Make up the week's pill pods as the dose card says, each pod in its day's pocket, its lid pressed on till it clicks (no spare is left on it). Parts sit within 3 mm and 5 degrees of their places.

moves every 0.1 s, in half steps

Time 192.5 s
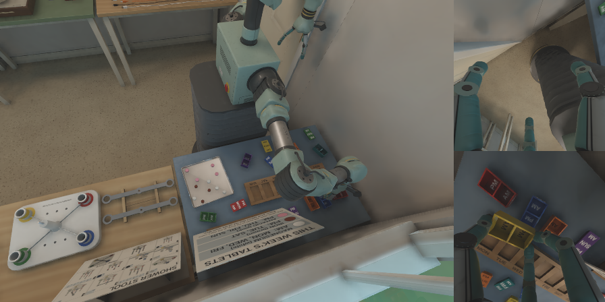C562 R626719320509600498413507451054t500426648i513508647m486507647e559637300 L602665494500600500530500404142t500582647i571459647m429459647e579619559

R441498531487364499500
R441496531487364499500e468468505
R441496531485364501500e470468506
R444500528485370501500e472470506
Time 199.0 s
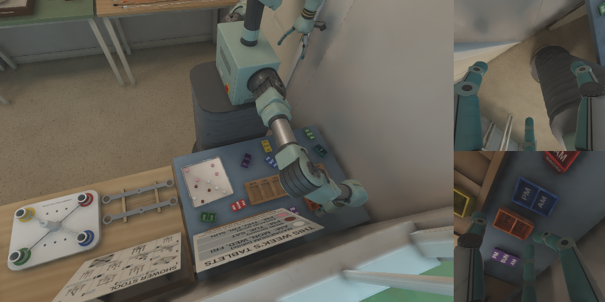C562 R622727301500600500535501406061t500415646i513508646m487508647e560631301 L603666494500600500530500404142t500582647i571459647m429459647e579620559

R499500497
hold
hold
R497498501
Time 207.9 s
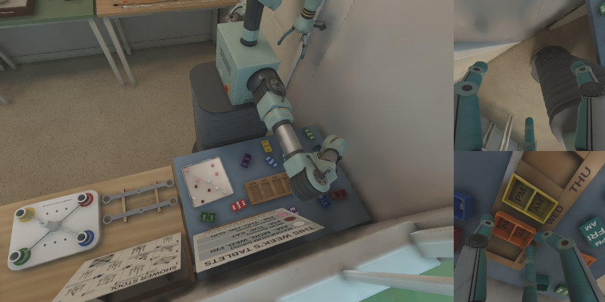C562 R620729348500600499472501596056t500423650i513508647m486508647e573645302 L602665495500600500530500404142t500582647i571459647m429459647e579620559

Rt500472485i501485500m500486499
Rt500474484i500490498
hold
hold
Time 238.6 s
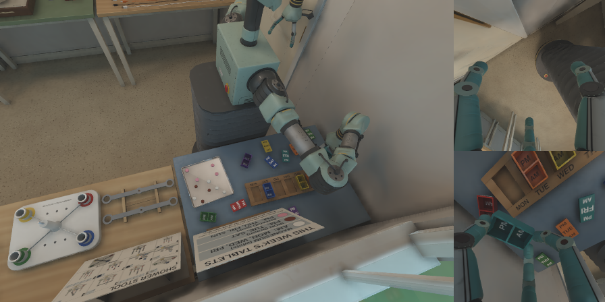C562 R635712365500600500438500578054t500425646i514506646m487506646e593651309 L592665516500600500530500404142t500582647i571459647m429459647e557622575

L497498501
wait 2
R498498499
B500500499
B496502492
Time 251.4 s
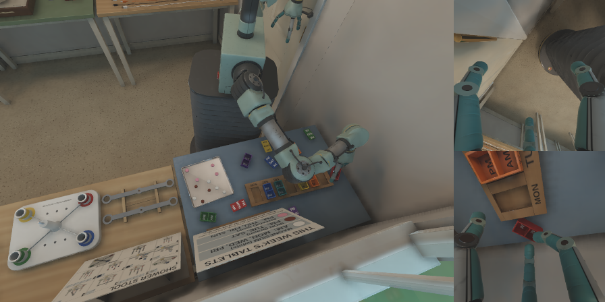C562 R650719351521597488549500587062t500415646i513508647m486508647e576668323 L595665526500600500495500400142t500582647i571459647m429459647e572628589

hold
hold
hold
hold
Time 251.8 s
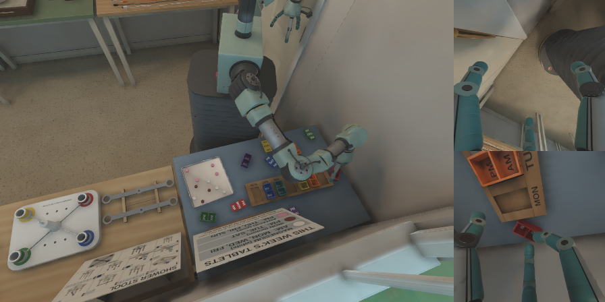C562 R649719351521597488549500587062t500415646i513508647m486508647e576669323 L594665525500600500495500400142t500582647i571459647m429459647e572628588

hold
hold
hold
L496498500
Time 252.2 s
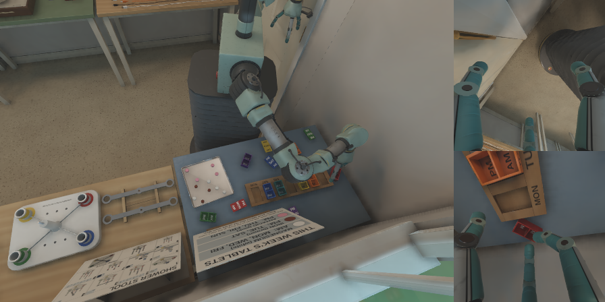C562 R649718351521597488549500587062t500415646i513508647m486508647e576668323 L594665525500600500495500400142t500582647i571459647m429459647e572628588

hold
hold
Rt500506501
hold
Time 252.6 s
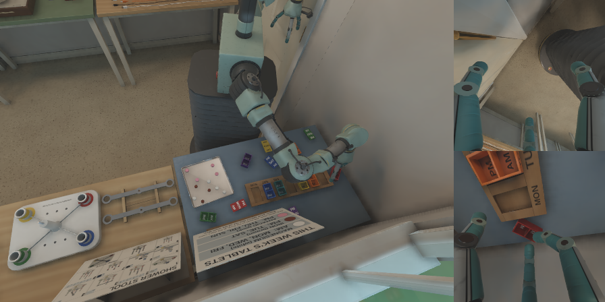C562 R649719351521597488549500587060t500418646i513508647m486508647e576669323 L594665525500600500495500400142t500582647i571459647m429459647e572628588

hold
hold
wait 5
R504498501
R512502507
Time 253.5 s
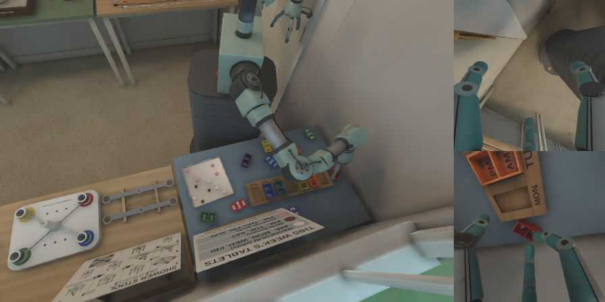C562 R650719351521597488549500587058t500421647i513508647m486508647e576669323 L594665525500600500495500400142t500582647i571459647m429459647e572628588

R535514515e536504524
R553526523e552506537
R558536527e555510542
R553540524e549512540
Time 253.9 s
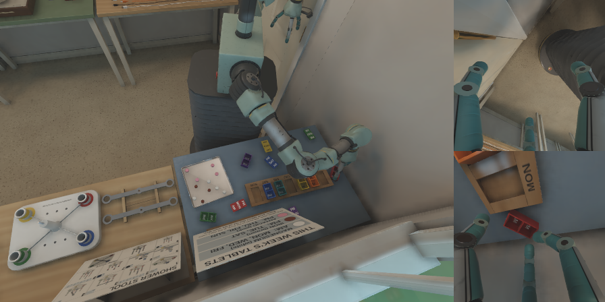C562 R658723354521597488549500587058t500421647i513508647m486508647e582669328 L594665526500600500495500400142t500582647i571459647m429459647e572628588

R535532515e532506527
R518520509e520502516
R506508502e509496505
Re505500504
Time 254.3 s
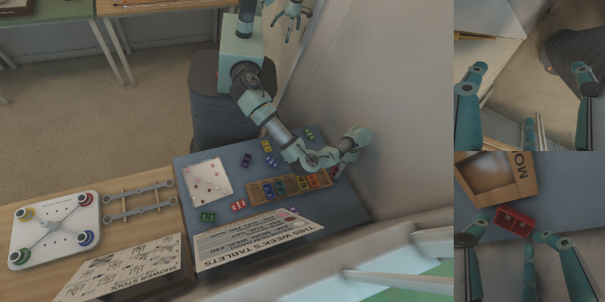C562 R661727356521597488549500587058t500421647i513508647m486508647e586670331 L594665526500600500495500400142t500582647i571459647m429459647e572628588

hold
hold
hold
R499506502
R500514500
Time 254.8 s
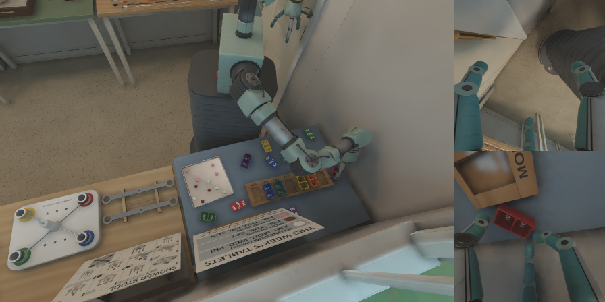C562 R661727356521597488549500587058t500421647i513508647m486508647e586670331 L594665526500600500495500400142t500582647i571459647m429459647e572628588

R498522499
R498526499
R497524501
R497518501
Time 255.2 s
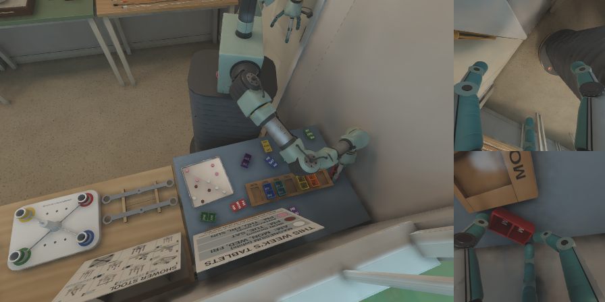C562 R661731356521597488549500587058t500421647i513508647m486508647e586672331 L594665526500600500495500400142t500582647i571459647m429459647e572628588

R498510499
hold
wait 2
Rt500509500
Rt500514500
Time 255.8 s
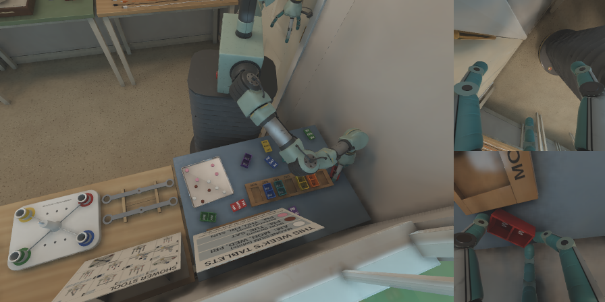C562 R661733356521597488549500587058t500421647i513508647m486508647e586673332 L594665526500600500495500400142t500582647i571459647m429459647e572628588

Rt500515499
Rt500518498i500498500m501498500
Rt500520499i501495500m501495499
Rt500520501i501491499m502491498
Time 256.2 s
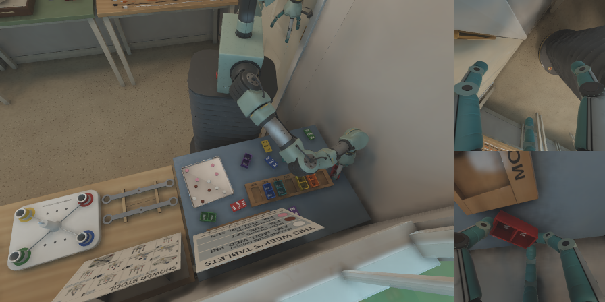C562 R661733356521597488549500587054t500431644i513512647m486512648e585673331 L594665526500600500495500400142t500582647i571459647m429459647e572628588

R497500501500498500500t500518505i501486498m502486497
Rt500514507i500482496m502481495
Ri499481495m504480494
hold
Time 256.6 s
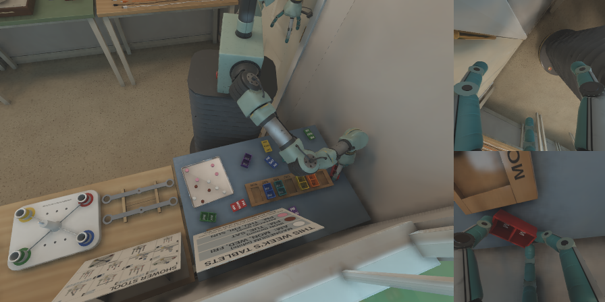C562 R661733356521597489549500587054t500427647i514508647m486508647e585673331 L594665526500600500495500400142t500582647i571459647m429459647e572628588

hold
hold
R498488499
R498476499
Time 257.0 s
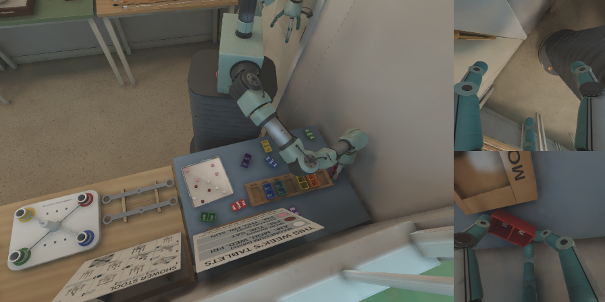C562 R661732356521597488549500587054t500425647i514506647m487506647e585673331 L594665526500600500495500400142t500582647i571459647m429459647e572628588

R497448497497496501500
R495424496497488503500
R491418490493464508500
R484428485489438513500
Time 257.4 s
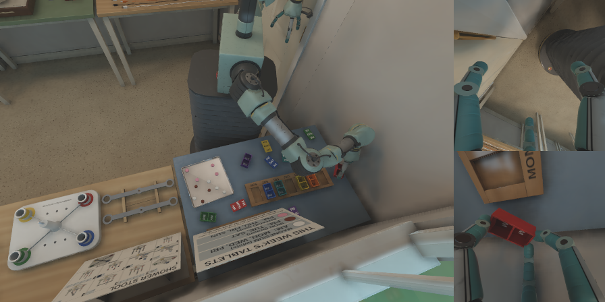C562 R661722355520597488539503592054t500425647i514506647m487506647e586667330 L594665526500600500495500400142t500582647i571459647m429459647e572628588

R478454479484408520500
R476474474483388523500
R472488472481374527500
R473494470481366527500
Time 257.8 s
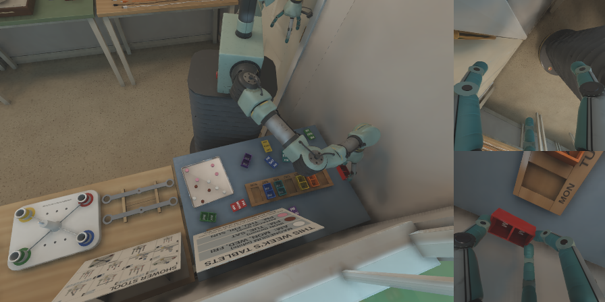C562 R657718352515598489488513598054t500425647i514506647m487506647e585660327 L594665526500600500495500400142t500582647i571459647m429459647e572628588

R473496470484362526500
R473496470486360527500
R472496472487360527500
R472496472490360526500
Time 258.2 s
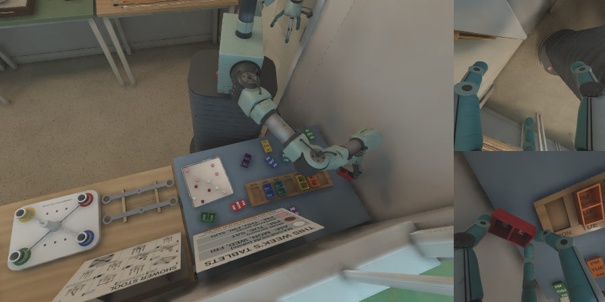C562 R653718346508599489416513553054t500425647i514506647m487506647e583654325 L594665525500600500495500400142t500582647i571459647m429459647e572628588

R472498472493360525500
R472498472494360526500
R472498472497360525500
R472496472499360525500
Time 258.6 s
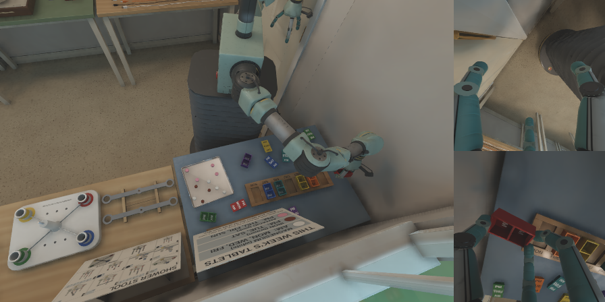C562 R648718342502599490402500479054t500425647i514506647m487506647e581650324 L594665525500600500495500400142t500582647i571459647m429459647e572628588

R473496470501360526500
R473496470503360525500
R472498472505360526500
R472498472508360524500
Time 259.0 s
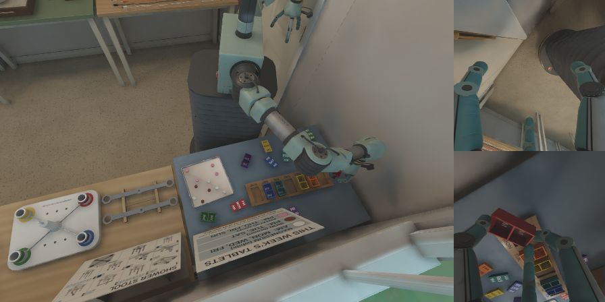C562 R644718337495599490445489417054t500425647i514506647m487506647e580646323 L594665525500600500495500400142t500582647i571459647m429459647e572628588

R473502475510364523500
R475508476511372521500
R478522479510396519500
R482532485508422514500
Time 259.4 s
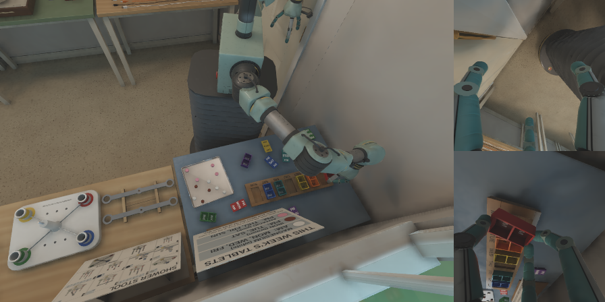C562 R641720334490599491504491400054t500425647i514506647m487506647e579644323 L594665525500600500495500400142t500582647i571459647m429459647e572628588

R488532491505452508500
R495524496
R498514499
R498504499500496500500
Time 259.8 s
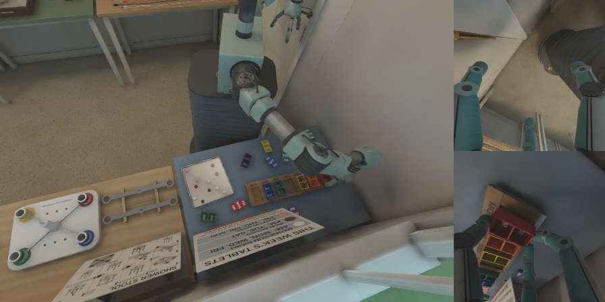C562 R640725332488599491525494403054t500425647i514506647m487506647e580646323 L594665525500600500495500400142t500582647i571459647m429459647e572628588

R497500501
hold
hold
R498500499501500498500
R498502499499502497500
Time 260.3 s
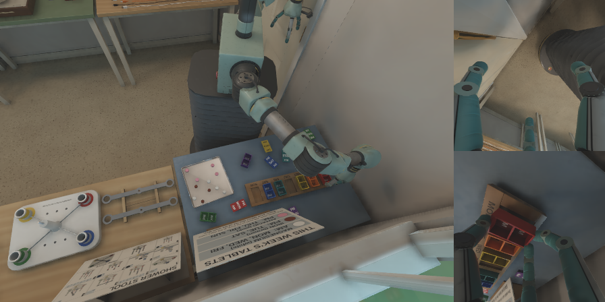C562 R640725332489599491525494403054t500425647i514506647m487506647e580646323 L594665525500600500495500400142t500582647i571459647m429459647e572628588

R498504499
R497504501
R497506501
R497506501
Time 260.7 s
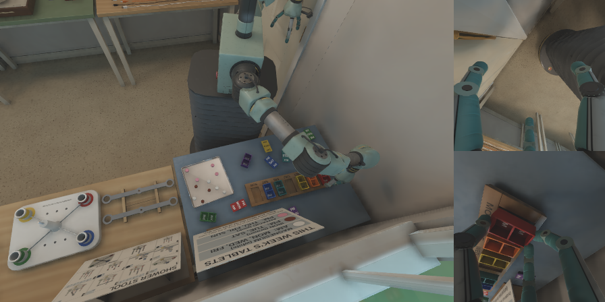C562 R640726332489599490524493403054t500425647i514506647m487506647e580647323 L594665525500600500495500400142t500582647i571459647m429459647e572628588

R496504500
R493502502
hold
R495500502
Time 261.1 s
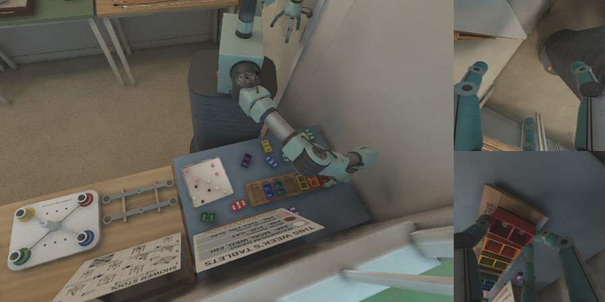C562 R639727332490599490524493403054t500425647i514506647m487506647e579647322 L594665525500600500495500400142t500582647i571459647m429459647e572628588

R497502501
R499504502501500503500
R502508501503500510500
R504508500504500517500
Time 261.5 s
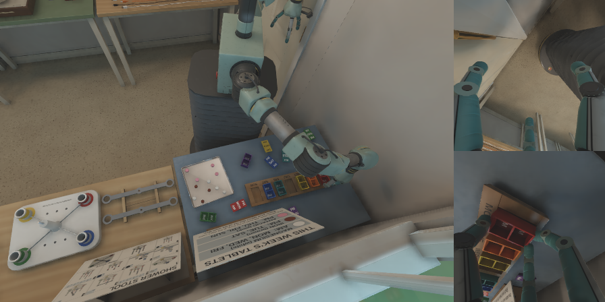C562 R639728332487599491524495403054t500425647i514506647m487506647e580648323 L594665525500600500495500400142t500582647i571459647m429459647e572628588

R505508498506498519500
R505506498504498519500
R503502499504500512500
R500500500502500507500
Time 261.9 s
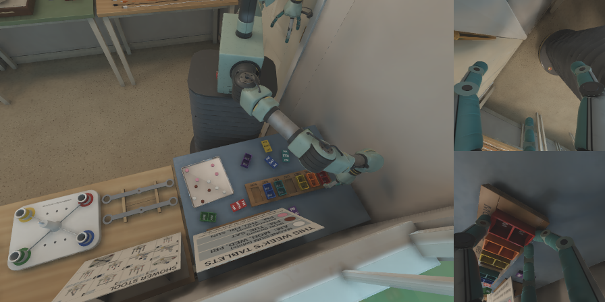C562 R640730332478597493525499403054t500425647i514506647m487506647e586649327 L594665525500600500495500400142t500582647i571459647m429459647e572628588

hold
hold
R497496501
hold
Rt500495500i498504500m499503500
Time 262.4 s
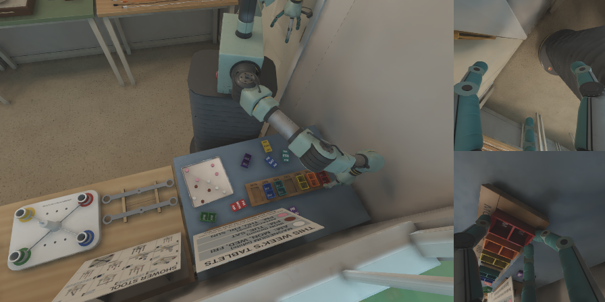C562 R640730332477597494525500403054t500424647i514506647m487506647e587649328 L594665525500600500495500400142t500582647i571459647m429459647e572628588

Rt500497501i497505500m498505500
Ri497507500m497506500
Rt500494499i499503500
Rt500498499i501499500m500499500
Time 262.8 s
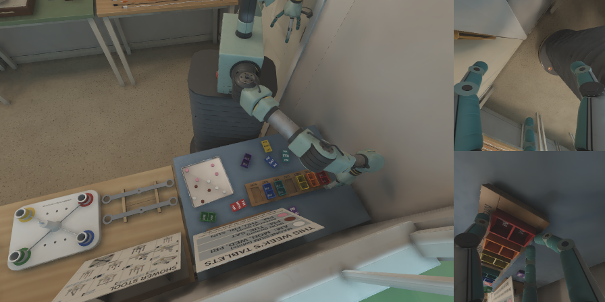C562 R640729332477597494525500403062t500418647i511512647m485512647e587649328 L594665525500600500495500400142t500582647i571459647m429459647e572628588

Rt500501499i502496500m501497500
hold
Rm501498500
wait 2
Rt500497500
hold
Rt500496500
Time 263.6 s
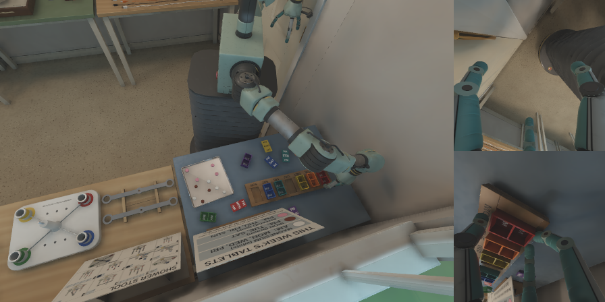C562 R640729332477597494525500403060t500419646i513508647m486508647e587649328 L594665525500600500495500400142t500582647i571459647m429459647e572628588

Rt500496500
hold
hold
Rt500501500
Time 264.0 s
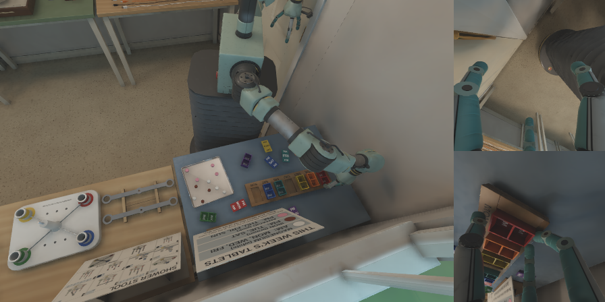C562 R640729332477597494525500403062t500414646i513508647m486508647e587649328 L594665525500600500495500400142t500582647i571459647m429459647e572628588

hold
hold
R499498497
R500496494
